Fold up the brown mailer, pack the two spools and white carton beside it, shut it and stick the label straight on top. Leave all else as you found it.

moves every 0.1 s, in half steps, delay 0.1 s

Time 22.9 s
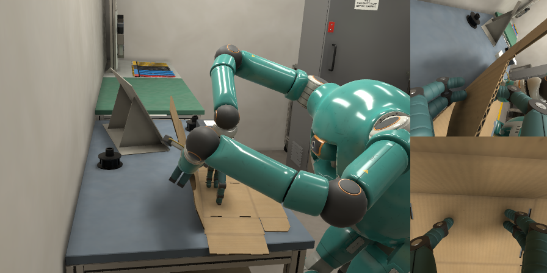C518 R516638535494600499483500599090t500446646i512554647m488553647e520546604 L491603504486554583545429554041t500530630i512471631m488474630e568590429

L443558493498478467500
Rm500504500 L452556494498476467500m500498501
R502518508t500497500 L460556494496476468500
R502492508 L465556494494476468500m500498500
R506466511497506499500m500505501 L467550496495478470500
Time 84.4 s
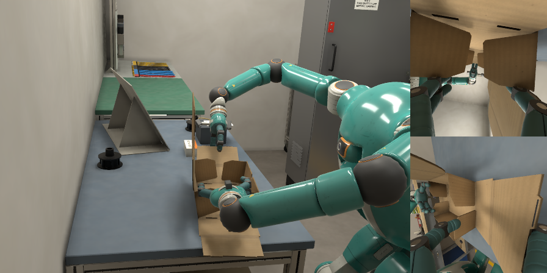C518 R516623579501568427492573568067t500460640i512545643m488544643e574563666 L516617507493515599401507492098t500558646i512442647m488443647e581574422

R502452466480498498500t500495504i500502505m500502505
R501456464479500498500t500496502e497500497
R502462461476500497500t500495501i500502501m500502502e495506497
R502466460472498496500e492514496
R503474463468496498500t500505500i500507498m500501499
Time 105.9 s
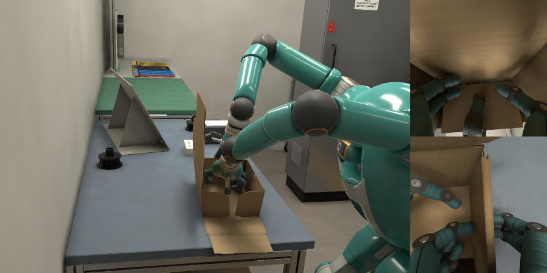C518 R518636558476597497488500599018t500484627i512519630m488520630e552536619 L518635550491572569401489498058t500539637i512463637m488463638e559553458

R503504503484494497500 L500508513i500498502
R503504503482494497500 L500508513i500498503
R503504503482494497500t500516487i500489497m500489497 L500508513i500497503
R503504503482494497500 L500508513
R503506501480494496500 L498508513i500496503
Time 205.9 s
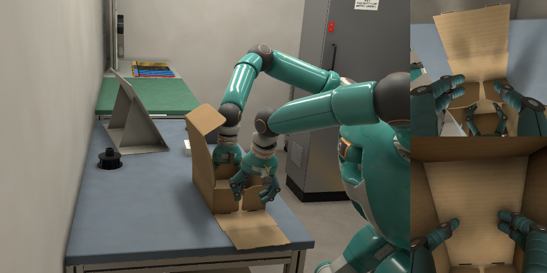C518 R523639541503600495596499528066t500458642i512540642m488541643e547544605 L535620497492595529401495490049t500535645i512469642m488469642e587538428

L508498466490560516500t500490488i500502498m500502498e522504483
Rt500501500 L510498465490560516500t500490496i500503499m500503499
L510500465490558516500t500491503i500510496m500510496
Ri500503503 L510504465490558514500t500506504i500501499m500501499
L510506465490558514500t500503497i500499500m500499500
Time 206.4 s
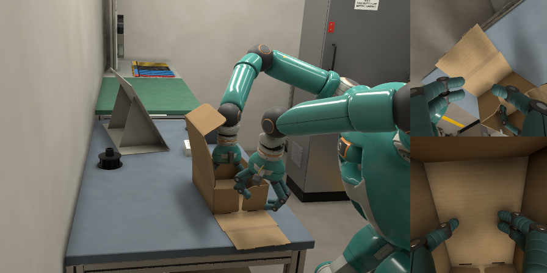C518 R523639541503600495596498528067t500457642i512541642m488541643e547544605 L538619486492597523415481549039t500528633i512472631m488472630e593541422

Rt500501500 L511510467490558516500t500503495
L511516469490558516500m500498501
Ri500503503 L512522473490558514500e519508488
Rt500501500i500504503 L511524475490558514500e518506490
L510526478490558516500
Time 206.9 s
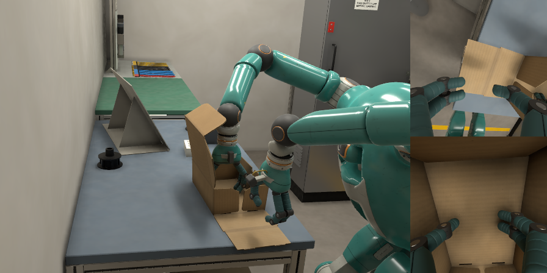C518 R523639541503600495596498528066t500457642i512541642m488541643e547544605 L541622477489598519457478588042t500530630i512471630m488471630e600544417

L511528475490558516500
L508520481491546511500
L503510491496522506500
hold
L498502501
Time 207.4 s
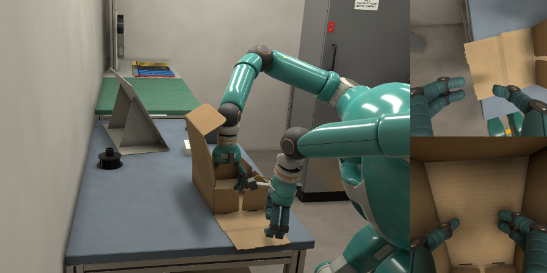C518 R523639541503600495596498528066t500458642i512541642m488541643e547544605 L544628472486598517500483599042t500530629i512471630m488471630e604547414

hold
Rt500501499
hold
Rt500501500 L500500500
Rt500499500 L500498500
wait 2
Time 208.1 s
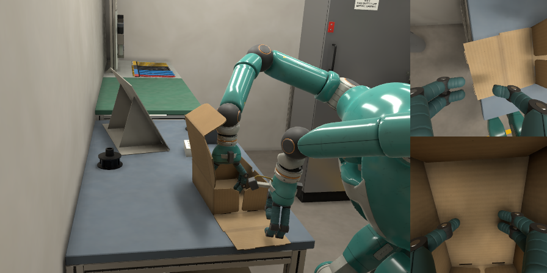C518 R523639541503600495596498528066t500458641i512541642m488541643e547544605 L544627472486598517500483599042t500530629i512471630m488471630e604547414

hold
L492508496508490498500
L486514496513482496500
L484516495515480493500
L484516497515480493500
L484516497515478495500
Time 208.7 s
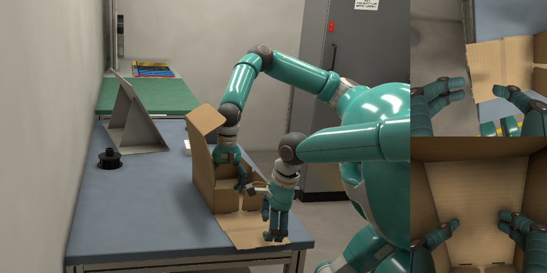C518 R523639541503600495596498528066t500458641i512541642m488541643e547544605 L542630472487596523489476596042t500530629i512471630m488471630e604548414

L486516496516480497500
L489526497523488501500
L489536499532498507500
L491536499532502509500
L494532500530502509500
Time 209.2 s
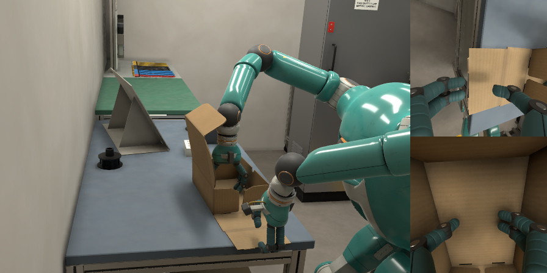C518 R523639541503600495596498528066t500458641i512541642m488541643e547544605 L538636472484590541477457587042t500530629i512471630m488471630e605552412

Ri500504504 L495526504526500509500
L494518506519500507500
L492510513509500503500
Ri500505503 L493504517
L496496514
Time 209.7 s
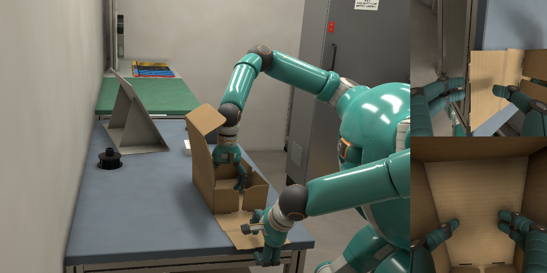C518 R523639541503600495596498528066t500458641i512541643m488541643e547544605 L537641474479579558481439577042t500530629i512471630m488471630e606557411

L497488505
L499484503503500501500
L501482504504500501500
L502482508504500501500e506490500
L502482514504500501500i500499500m500499500
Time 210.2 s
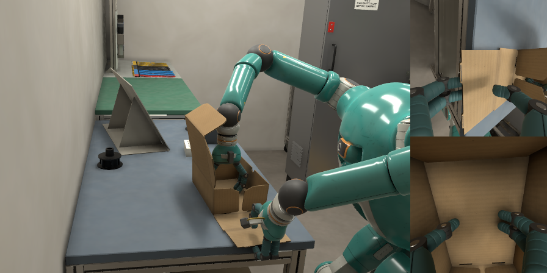C518 R523639541503600495596498528066t500458641i512541642m488541643e547544605 L537638476478578559481437576042t500530629i512471631m488471630e607557411

L501482516504502501500
L502484518504500501500t500501500i500499500
L500484521i500499500m500499500
L497484524t500502500i500498500m500498500
L496484527i500498500
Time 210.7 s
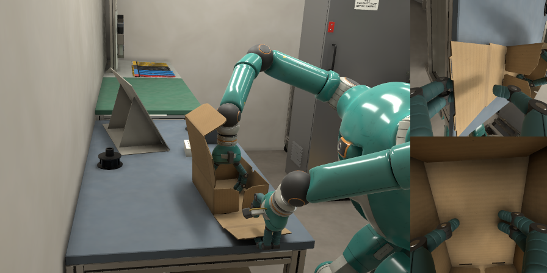C518 R523639541503600495596498528066t500458641i512541642m488541643e547544605 L538633481478575562482435573044t500531629i512469631m488470630e608555411

L496484528t500503502i500496503m500496503
L495482529504502501500t500504504i500494506m500495506
L491480530509502503500i500494507m500494507
L490478528509500503500t500505507i500494508m500493509
L490472528509500503500t500503504m500496506
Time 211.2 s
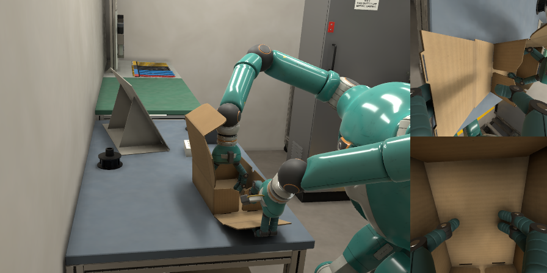C518 R523639541503600495596498528066t500458641i512541642m488541643e547544605 L537628488478574563483433572054t500535632i512463635m488464635e605554412

L489462531511500503500t500506508i500496508m500495508
L489456533513502502500t500503503i500500505m500499505
L489452533514502504500t500505507i500498508m500497508
L489452531516500505500t500503504
L488454533521500506500t500505504i500498504m500498504
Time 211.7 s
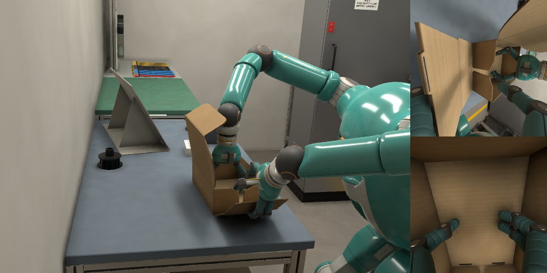C518 R523639541503600495596498528066t500458641i512541642m488541643e547544605 L534617497476566572485425564072t500542641i512453646m488453646e604553412

L488458535523502507500t500505502i500499502m500498502
L486464536526502509500m500499500
L488470535530502509500t500498500i500489498m500487498
L489476531535502510500t500491500i500495498m500494498
L490484526535502510500i500497498m500496498e492536494
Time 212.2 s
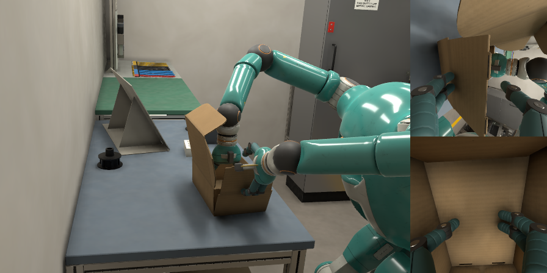C518 R523639541503600495596498528066t500458641i512541642m488541643e547544605 L532605507473546585492411546084t500548646i512446650m488446650e603556412

L490492522533500511500e487544498
L492498519532500509500t500497500i500503500m500502500e487548498
Re499504503 L494504513528502508500t500497500i500503500m500503500e491550497
L494512514526502509500i500504500e487552500
L498524507521502508500t500497500i500505501m500505501e495550497
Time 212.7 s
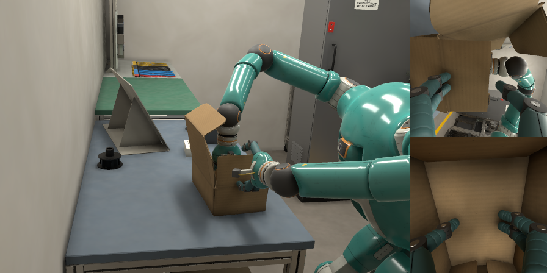C518 R523639541503600495596498529066t500458641i512541642m488541643e547544605 L530602511472519594499402519080t500539646i512442647m488441647e601567411

L506536494513502508500t500497499i500504501m500504501
L508542491496500508500t500496499i500503501m500501501
L506538494483498507500t500496499i500503500m500499500
L505528496486498502500t500492492i500506499m500497499
L503518497494500500500t500485491i500507499m500502499
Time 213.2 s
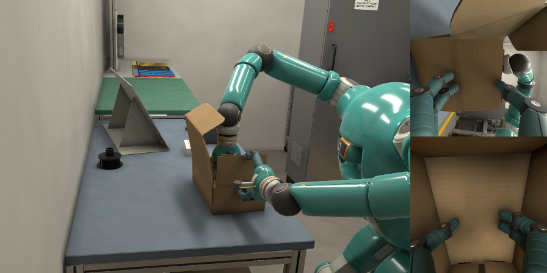C518 R523639541503600495596498528067t500458641i512542642m488541643e547544605 L531609509470514594506402517076t500543646i512448648m488452648e602572410

Lt500482492i500506500
Ri500503504 L500512500t500481494i500505500m500505500
Lt500480495i500505500
L501514508484500497500t500480495i500506500m500506500
L499514515465498494500t500479495i500506500
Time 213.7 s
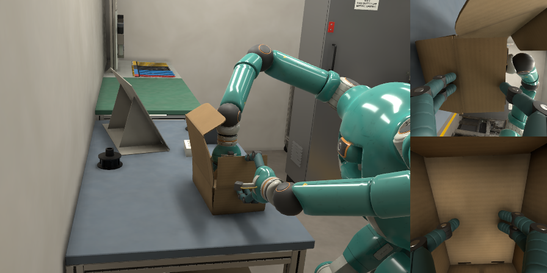C518 R523639541503600495596498528066t500458641i512541642m488541643e547544605 L531609509470516594506402519076t500545640i512452647m488451647e602571410

L498514520458496493500t500477495i500506500m500506500
L497514518463496495500i500506500e477442520
L497516516465496496500t500475494i500507500m500506500e474448523
L499518515465496496500t500474494m500507500e470438531
Ri500504503 L499520515467496496500i500507500m500507501e467426540
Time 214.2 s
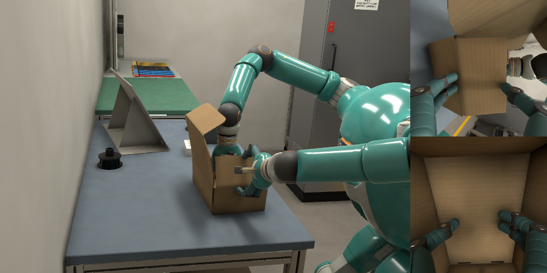C518 R523639541504600495596498528066t500458641i512541643m488541643e547544605 L531610513468546583500413549075t500547640i512455647m488454647e598557414

L500522515468498498500t500476495i500506500m500505501e464416551
L500524513468498498500t500475495m500506501e464408564
L502528512467498496500e462406579
L501530508467496496500e464408591
L502532506470496497500e468422592
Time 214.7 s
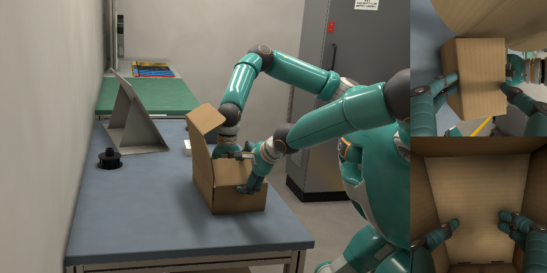C518 R523639541504600495596498528066t500458641i512541643m488541643e547544605 L530612516465569564494430572074t500546640i512455646m488455647e590533429

L502536506472496498500t500470492i500512501m500512501e470444585
Ri500503503 L499538504470496499500t500470491i500514500m500514500e469464575
L497534505471496501500i500519500m500518500e471482560
L494532506476496503500t500477492i500523499m500521499e469506535
L489530506478494505500e466522519
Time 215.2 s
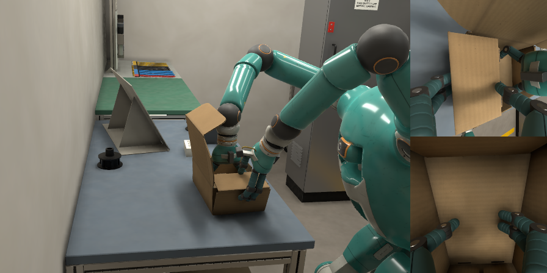C518 R523639541504600495596498529067t500458641i512542643m488541643e547544605 L530619516463585538487455589067t500535638i512450646m488451647e583518451

L486522502478494503500t500483491i500527498m500522498e469520516
L487524498477492499500t500481488i500522499m500519499e469520522
L486530496474490498500e466520532
L485534492472490496500t500482492e462522539
Ri500504502 L484540488471490495500e460524540
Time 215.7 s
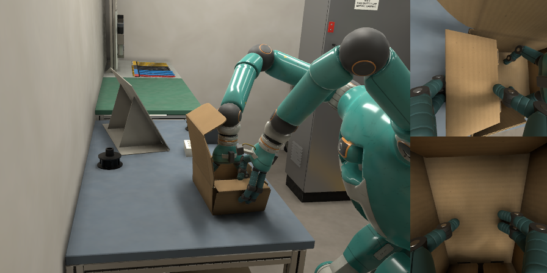C518 R523639541503600495596498529066t500458641i512540643m488541643e547544605 L530623517460590517482474595062t500531632i512451647m488453647e576521457

L484544484470490491500e458530541
Ri500505502 L483548480470488484500t500485498e457536537
L484552476471490482500e458538534
R493504498500500500500i500506503 L493504498500500500500t500487502e500500500
Ri500507503 Le507490502
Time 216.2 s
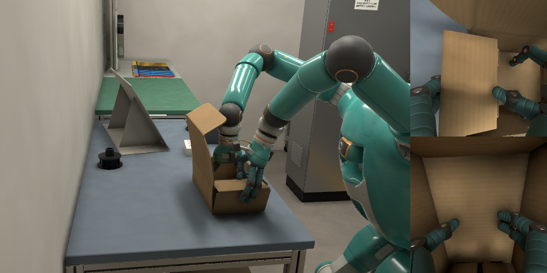C518 R523639541503600494596499528065t500458641i512539642m488541643e547544605 L529623518466594503477488596063t500529624i512448647m488450648e571526460

L491508499
L493508498489496497500t500485497
Ri500503501
hold
Ri500503500
